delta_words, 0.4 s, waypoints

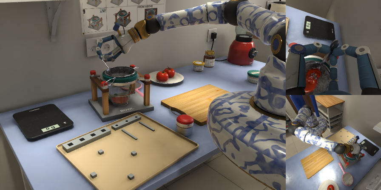R -171 296 1009, -84 47 -27, -31 1 95, 7, tips 0 -16 132, 5 5 132, -10 6 130. Base. Camera 526, 1 42 91, 100 -1 0

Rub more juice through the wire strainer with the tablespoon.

R right 24 up 2 away 8 tipaway 0 close 7t500503499i497496497m500499499 B500500500
